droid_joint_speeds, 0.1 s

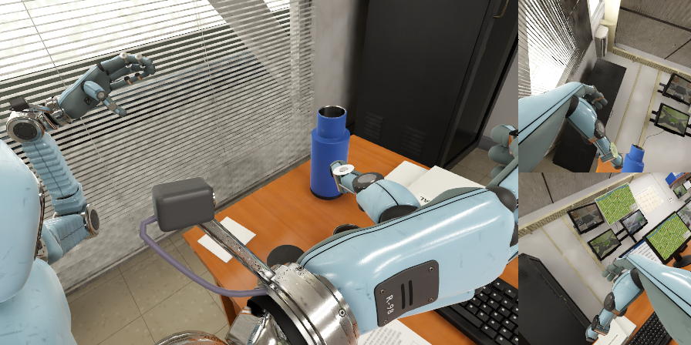R joints 45 89 34 135 57 -80 128, 525 -256 453, 68 71 -18, 73 -66 17, 108, tips 16 23 126, 25 155 127, 7 155 127, -11 156 122, -28 156 103. L joints 33 50 69 130 81 -77 58, 462 360 376, 55 -78 -29, -79 -38 -49, 108, tips 16 -23 126, 25 -155 127, 7 -155 127, -11 -156 122, -28 -156 103. Torso joints 179. Camera 294 -348 618, 45 66 -61, 78 -61 -9

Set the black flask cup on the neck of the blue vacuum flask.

[0.09, -0.21, -1.02, -0.03, -0.73, 0.88, 0.36, 0.00, 0.000, 0.000, 0.000, 0.000, 0.000, 0.000, 0.000, 0.000, 0.000, 0.000, 0.000, 0.000, 0.000, 0.000, 0.000, 0.23, -0.31, -0.48, 0.03, 0.31, 0.01, -0.91, 0.00, 0.000, 0.000, 0.000, 0.000, 0.000, 0.000, 0.000, 0.000, 0.000, 0.000, 0.000, 0.000, 0.000, 0.000, 0.000, 0.001]
